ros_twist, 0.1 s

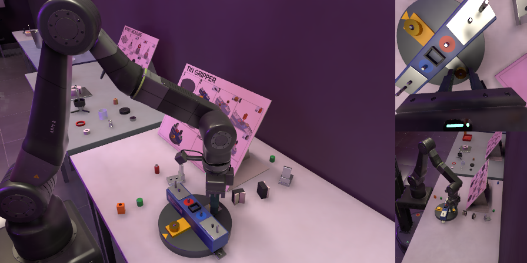R 445 -272 47, 0 1 -100, 65 76 1, 33. Base. Camera 59 -695 613, 53 68 -51, 79 -61 0

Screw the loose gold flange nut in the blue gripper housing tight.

twist: {linear: {x: 0.000, y: 0.000, z: 0.000}, angular: {x: 0.00, y: 0.00, z: 0.00}}
gripper: {position: 0.000}
cmd_vel: {linear: {x: 0.000, y: 0.000}, angular: {z: 0.00}}
